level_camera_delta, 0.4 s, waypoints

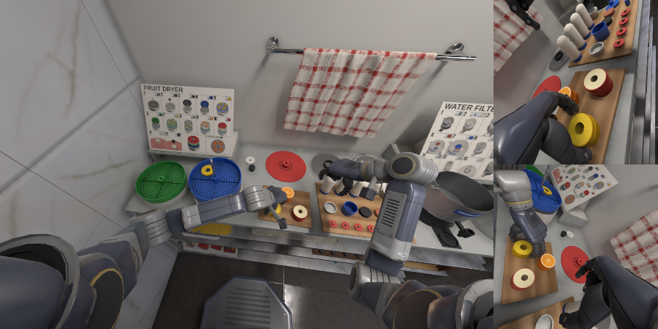R 300 508 329, 4 100 6, -63 -2 78, 46, tips 15 5 125, 15 88 125, 6 43 74, -10 40 66, -22 40 59. L 114 655 315, -3 100 6, -78 2 -63, 68, tips 15 -5 124, 23 -88 126, 7 -89 126, -10 -40 66, -21 -39 59. Base. Head 5 50. Camera 1500, 0 77 64, 100 0 0

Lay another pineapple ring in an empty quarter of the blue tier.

R500500500500500500501t500500499i500500500m500500500r500500500l500500500 L500500500500500500484t501491500i500510500m500511500r500500500l500500499 B500500500 E501499
